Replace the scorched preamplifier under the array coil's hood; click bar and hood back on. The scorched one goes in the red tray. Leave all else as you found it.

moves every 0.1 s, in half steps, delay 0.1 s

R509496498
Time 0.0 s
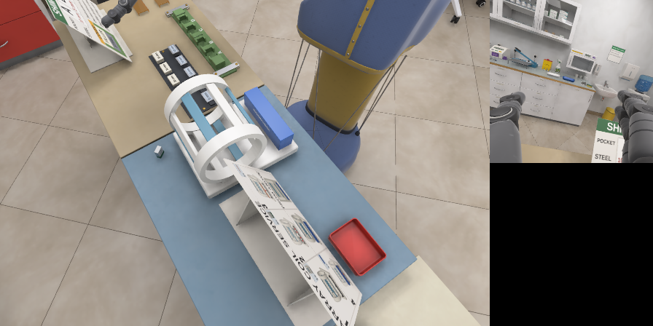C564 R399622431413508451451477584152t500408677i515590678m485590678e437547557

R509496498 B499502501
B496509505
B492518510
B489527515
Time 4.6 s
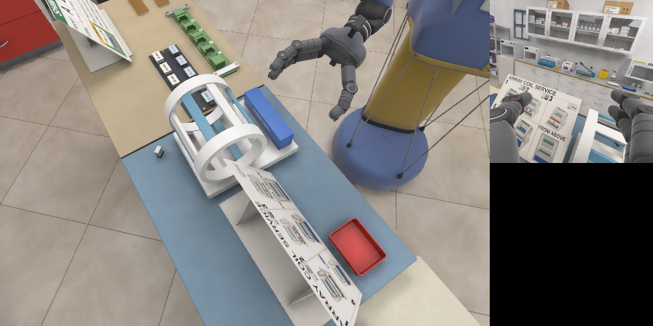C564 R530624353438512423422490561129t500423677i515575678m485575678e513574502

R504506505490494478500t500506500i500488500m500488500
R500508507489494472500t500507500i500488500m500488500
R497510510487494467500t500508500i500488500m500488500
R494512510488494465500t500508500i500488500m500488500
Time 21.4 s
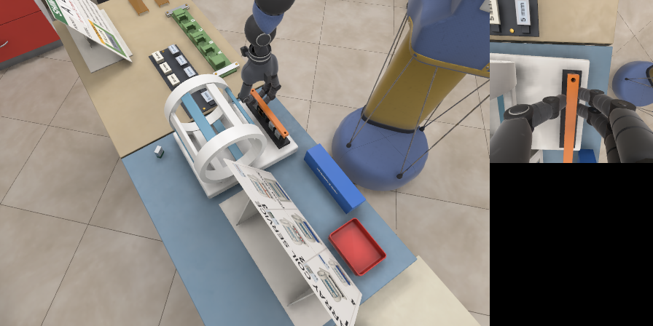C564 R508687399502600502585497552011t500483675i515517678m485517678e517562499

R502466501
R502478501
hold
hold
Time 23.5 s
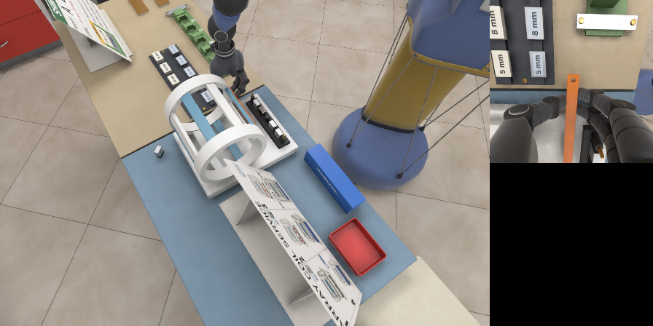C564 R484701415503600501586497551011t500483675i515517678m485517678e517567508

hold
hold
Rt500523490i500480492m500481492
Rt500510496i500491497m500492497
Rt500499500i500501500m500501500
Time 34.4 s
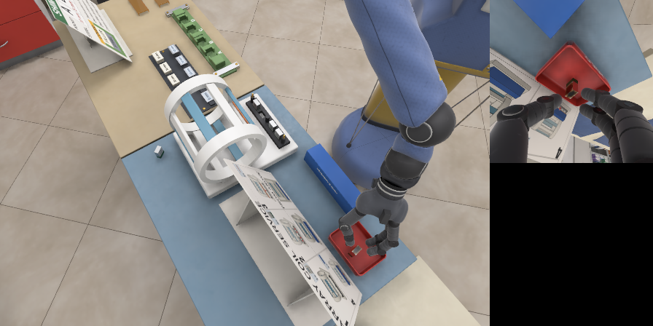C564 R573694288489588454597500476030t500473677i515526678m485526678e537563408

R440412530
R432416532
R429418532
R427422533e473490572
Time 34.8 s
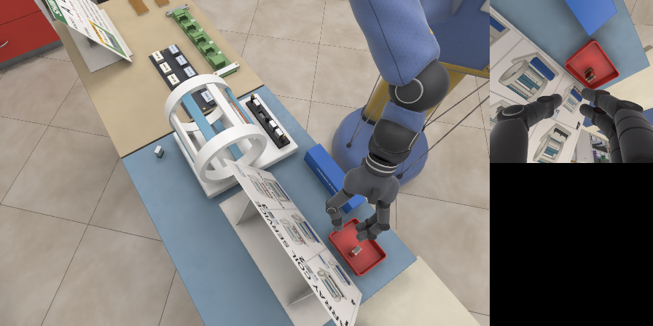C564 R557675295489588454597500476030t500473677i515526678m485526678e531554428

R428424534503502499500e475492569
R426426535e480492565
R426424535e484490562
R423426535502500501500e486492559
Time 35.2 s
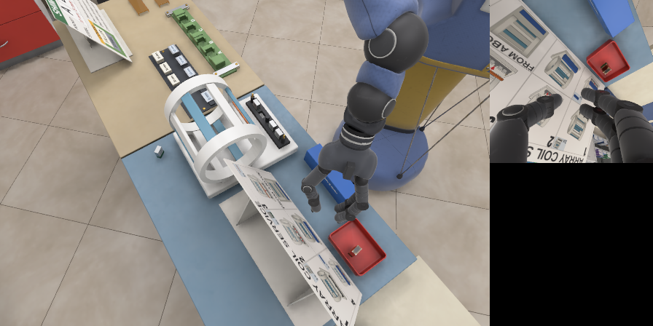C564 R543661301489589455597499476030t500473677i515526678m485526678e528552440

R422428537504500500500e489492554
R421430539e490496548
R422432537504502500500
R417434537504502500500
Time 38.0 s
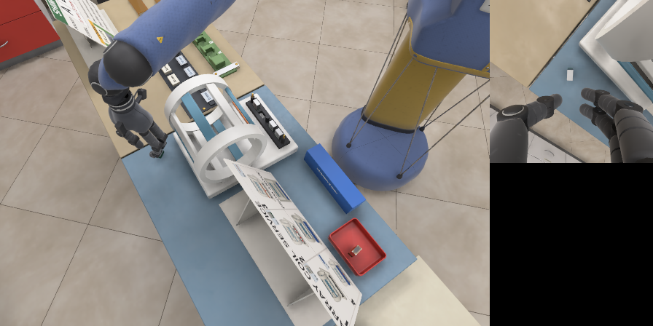C564 R424689355502600495595497468030t500473677i515526678m485526678e520582426

R493534519507502500500e505536468
R500512512
hold
hold
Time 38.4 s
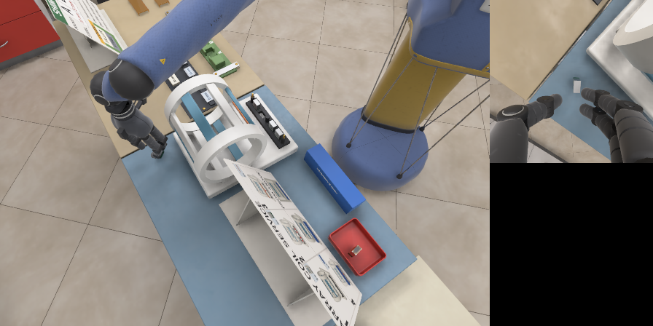C564 R422696358503600499594497467030t500473677i515526678m485526678e520587421

R503498502
hold
hold
R512500507
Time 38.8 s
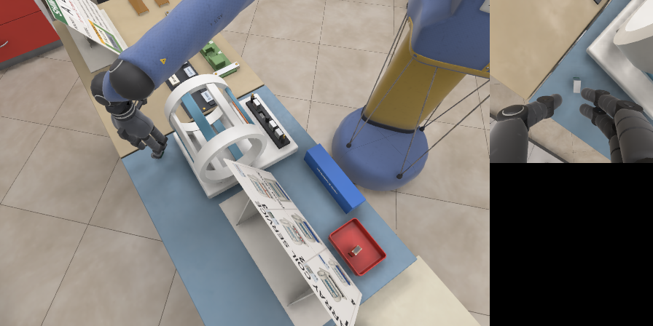C564 R422696358503600499594497467030t500473677i515526678m485526678e520587421

R521506515500498500500
R524510519
R524514519
R516522512
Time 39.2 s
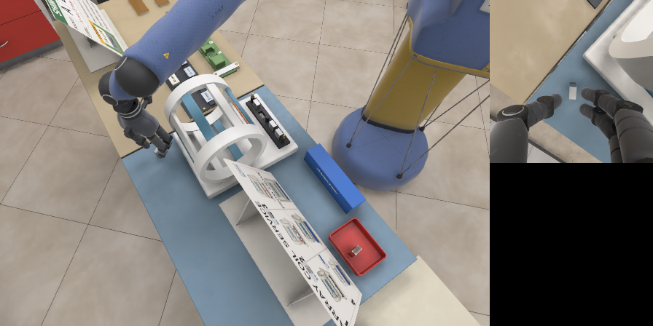C564 R426699361503600499595497468030t500473677i515526678m485526678e519584426

R509524505
R503524502
R503518502
hold
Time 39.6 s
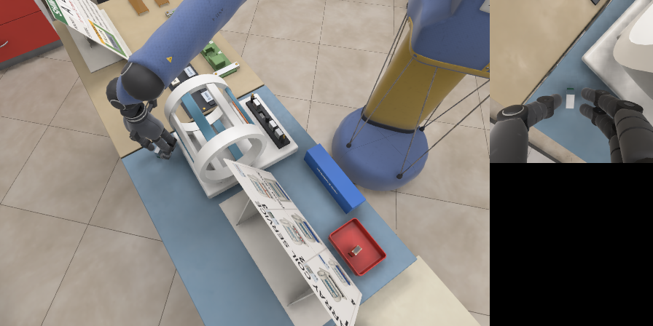C564 R427705361503600499595497468030t500473677i515526678m485526678e517585428

hold
R503494502
hold
Rt500505500i500495500m500495500
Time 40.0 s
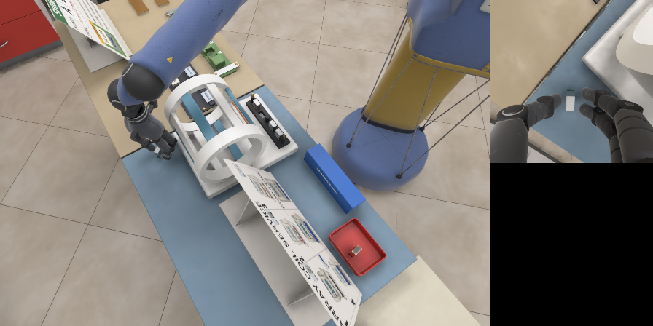C564 R427705362503600499595497468030t500473677i515526678m485526678e517585428

Rt500511500i500489500m500494500
Rt500506500i500494500m500494500
Rt500506500i500494500m500494500
R503496502t500502499i500499499m500499499
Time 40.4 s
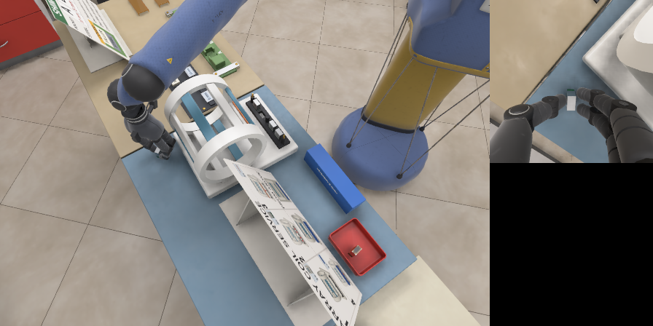C564 R427705361503600499595497468015t500481677i515518678m485519678e517586428

Rt500505499i500496499m500497499
Rt500508497i500493498m500495498
Rt500510496i500491497m500493498
hold
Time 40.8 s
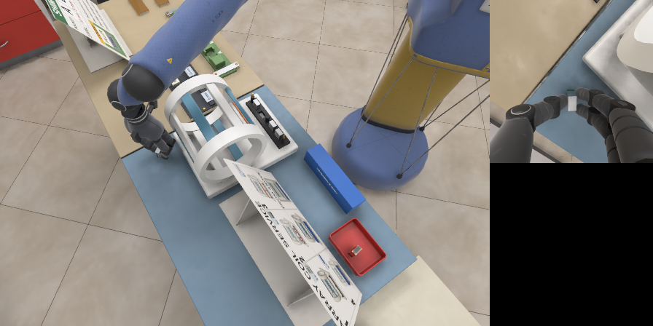C564 R427705361503600499595497468009t500484676i515515678m485517678e517586428

Rm500493498
hold
R503492502
R503480499m500494498
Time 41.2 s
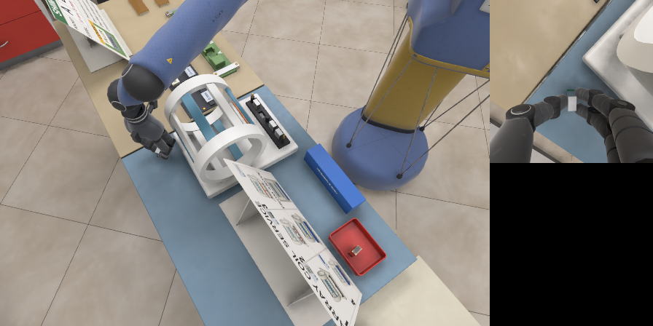C564 R427705361503600499595497468009t500484676i515515678m485517678e517586428

R502462497499498502500
R498438485499494502500
R495418474498492503500
R501402468496490507500
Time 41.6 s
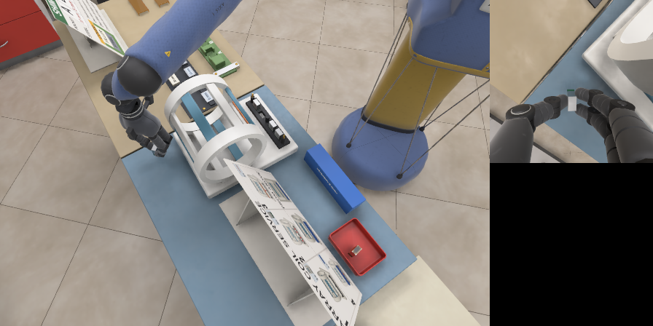C564 R426696359502600498595497470009t500484676i515515678m485517678e519582427

R508394475492488509500
R517394487491488511500e506450536
R524402498490488513500e499450556
R532414505490488513500
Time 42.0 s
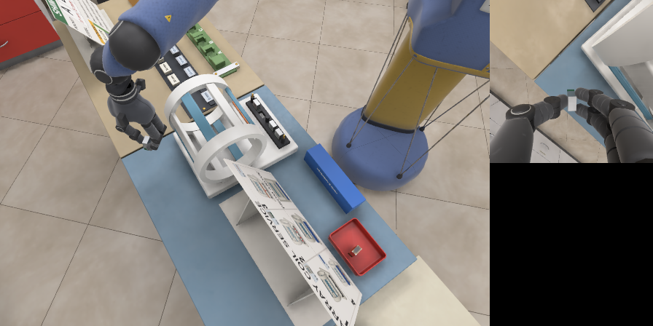C564 R428673354494599491598504480009t500484676i515515678m485517678e522566435

R536424510490488513500e492460579
R538430514491490511500e485482587
R542434520491490511500e481494594
R547436526491488511500e487492592
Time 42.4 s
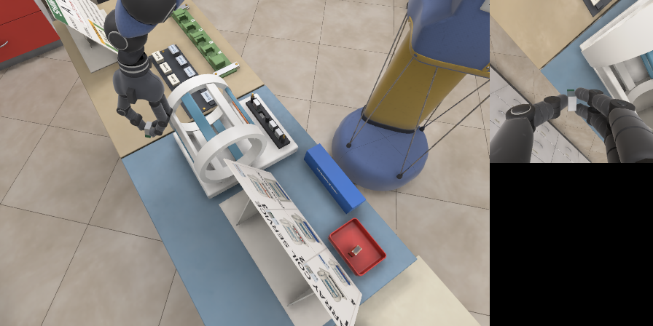C564 R435659356485597483598512487009t500484676i515515678m485517678e520558457

R553436529493488512500
R559434530494488510500
R564436534495486509500
R570444539498486508500
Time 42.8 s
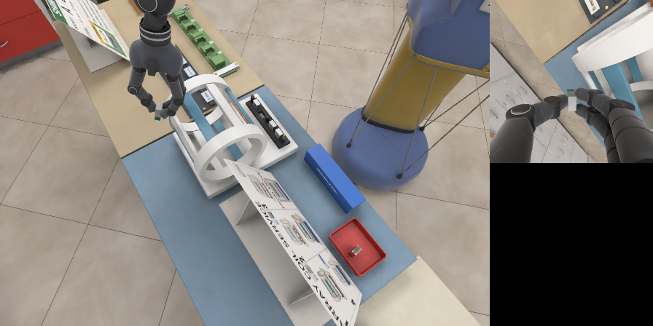C564 R447646362479595476598521496009t500484676i515515678m485517678e520554479

R578450545500486507500
R586460547504484505500
R594470549506482501500
R598488550511482497500
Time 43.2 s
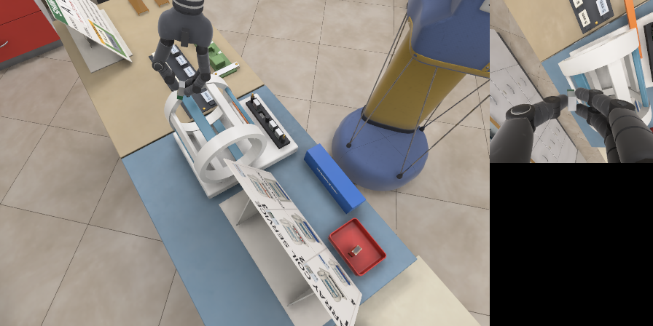C564 R464637372477594474596526507009t500484676i515515678m485517678e522552497

R597504549515484495500e519474530
R595522548518484490500e521470515
R594534545520482486500e517474503
R589546542521482485500e521466489
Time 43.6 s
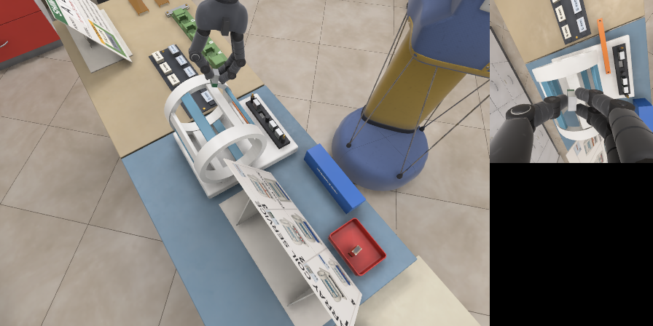C564 R484641382484597482596520522009t500484676i515515678m485517678e526547503

R584554539521484485500e517468480
R579562536520484482500e502490473
R575572531520484482500
R563582526517484482500
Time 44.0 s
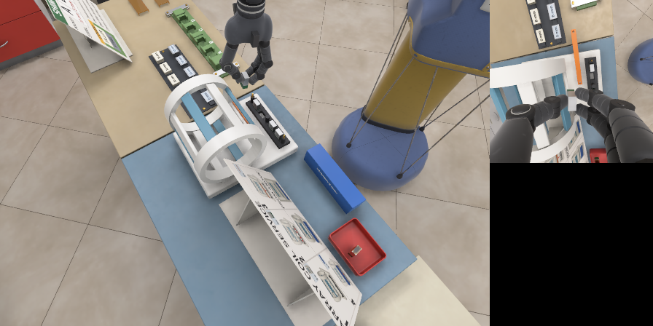C564 R499653388494600493594508533009t500484676i515515678m485517678e529543500

R554590523516486484500
R541594517512486488500
R531596511508488491500
R518586509504490493500
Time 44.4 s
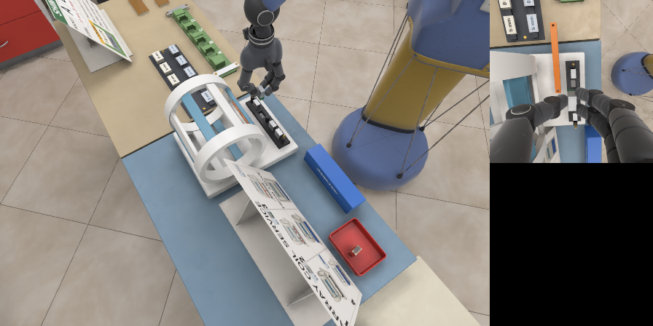C564 R510675393505600504590494544009t500484676i515515678m485517678e523549492

R509568505
R505550503
R504538500
R504522500
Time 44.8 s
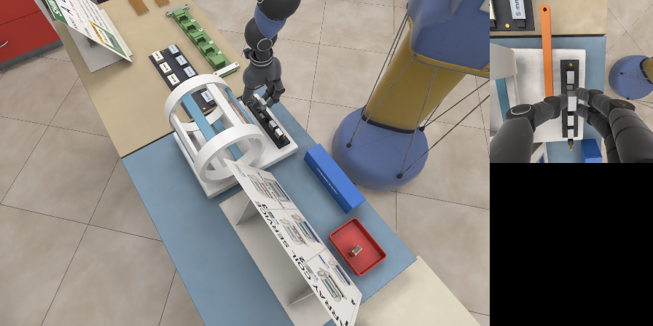C564 R511688393506600505588492546009t500484676i515515678m485517678e520555489

hold
R502498501
hold
hold
R502502501500498500500
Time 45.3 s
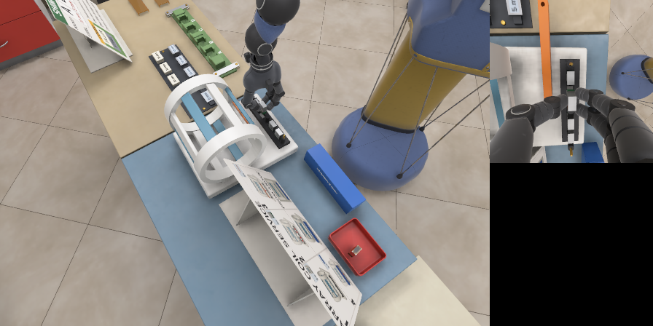C564 R511689393506600505588492546009t500484676i515515678m485517678e519555489

R501510503
R501516503
R503518502
R503516502
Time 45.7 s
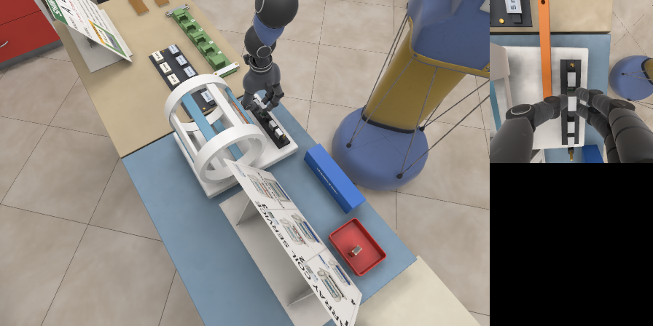C564 R510692394506600505588492547009t500484676i515515678m485517678e519557488

R503514502
R502512501
R502512501t500508497m500493497
R502508501
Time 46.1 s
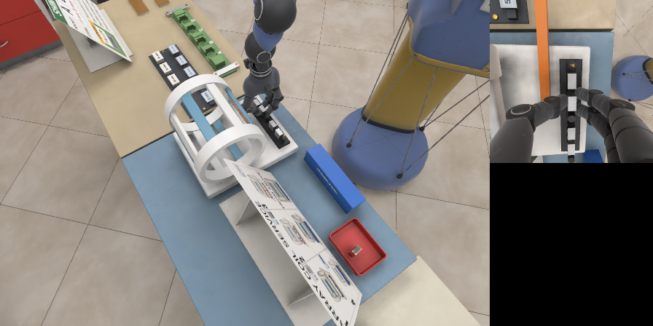C564 R510696394506600505588492547009t500484676i515515678m485517678e518559487

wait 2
Rt500506498i500495498m500495498
Rt500502500i500499500m500499500
Rt500499500i500501500m500501500
Rt500498500i500502500m500502500
Rt500496500i500503500m500503500
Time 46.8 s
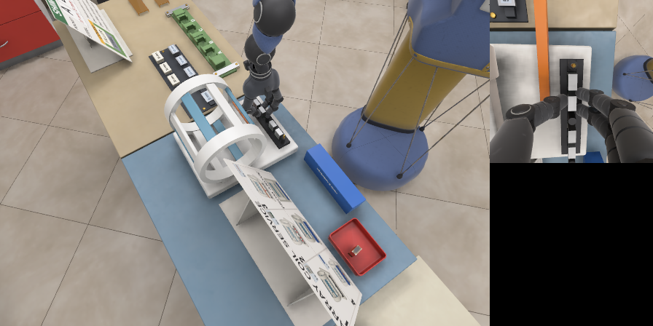C564 R510697394506600505588492547011t500483676i515516678m485518677e517559487

Rt500495500i500505500m500504500
Rt500491500i500509500m500508500
Rm500506500
Rt500495500
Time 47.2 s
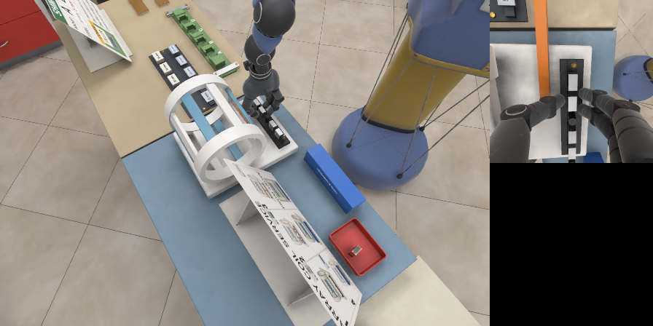C564 R510697394506600505588492547025t500476676i515523678m485524677e517559487

hold
Rt500499500
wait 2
R503482502
R502464504
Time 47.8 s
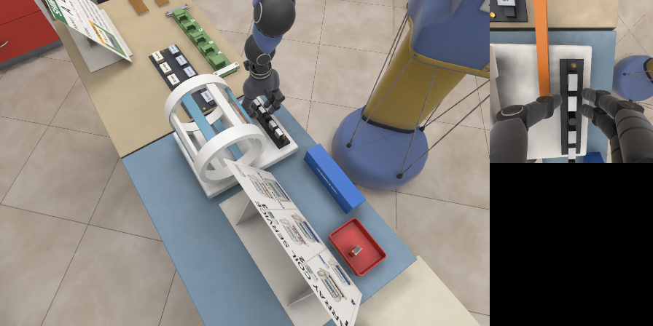C564 R510696394506600505588492547031t500472677i515526678m485526677e518559487

R501448510499498502500
R499446521e506494536
R494452538497498501500e498516562
R488460556496498502500e508500568
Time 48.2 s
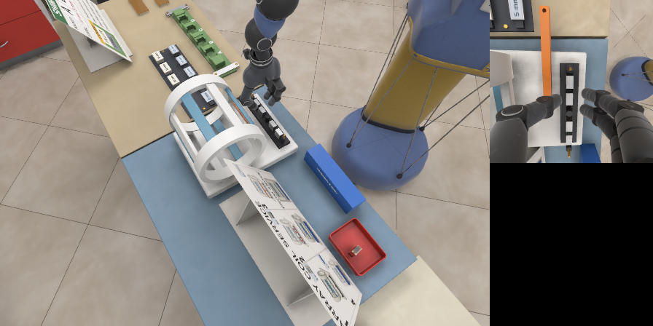C564 R510686398505600503587494548031t500472676i515526678m485526677e519557497

R479470567497498505500e531462558
R466482576497498505500e533460557
R450500572498498503500
R437522558499498502500
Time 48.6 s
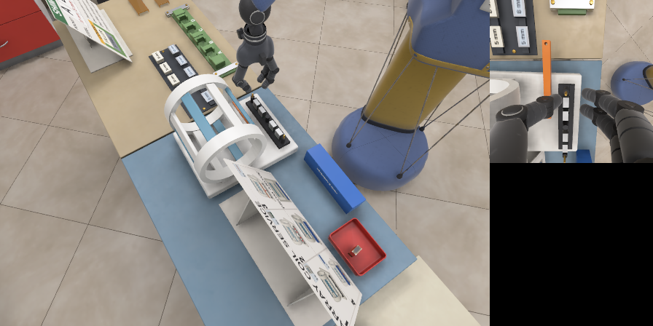C564 R504682411503600500587497549031t500472676i515526678m485526677e524552507

R430540535502498501500
R429546509
R439540493503498502500
R460528490501498503500
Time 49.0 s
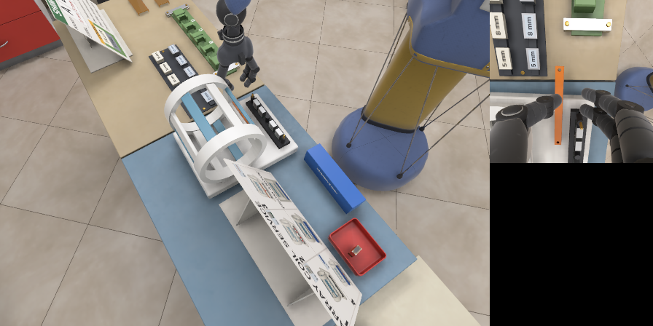C564 R489691416503600501586497551031t500472676i515526678m485526677e522556510

R478514494
R491504499
R500498500
hold
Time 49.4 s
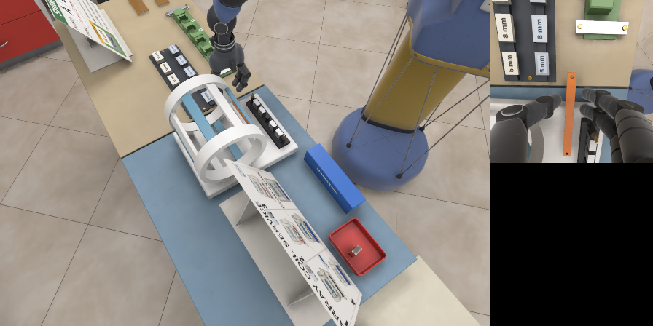C564 R484695415503600501586497551031t500472676i515526678m485526677e520559507

hold
hold
R503506502
R503516502
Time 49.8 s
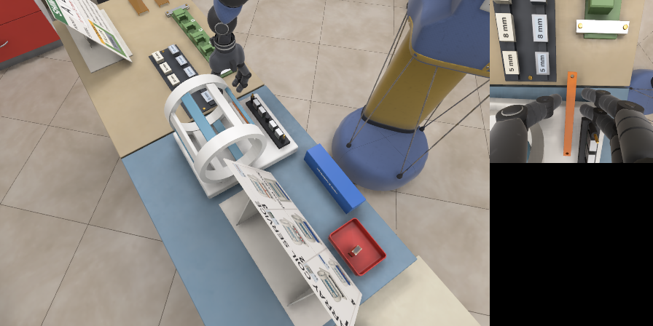C564 R484695415502600501586498551031t500472676i515526678m485526677e520559506

R503524499
R503526499
R502524501
R503518502
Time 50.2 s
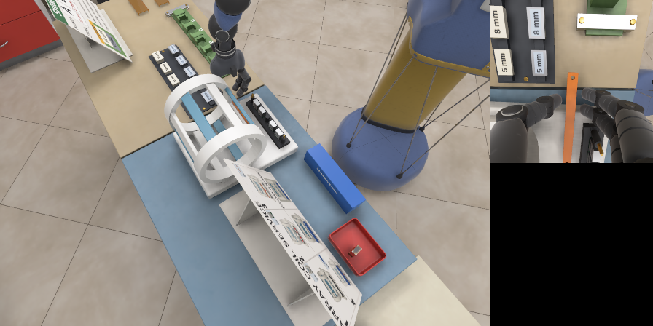C564 R484701415502600501586497551031t500472676i515526678m485526677e518563505

R504508500
hold
R502496501
hold
hold
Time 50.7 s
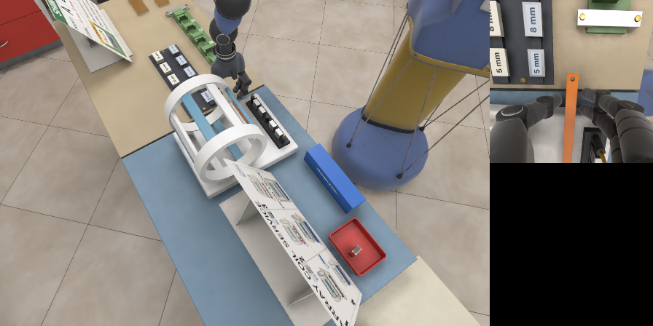C564 R484703415502600501586498551031t500472676i515526678m485526677e517564505

hold
Rt500505500i500495500m500496500
hold
Rt500505500i500495500m500496501
Rt500505500i500495500m500496500
Rt500505500i500495500m500496500
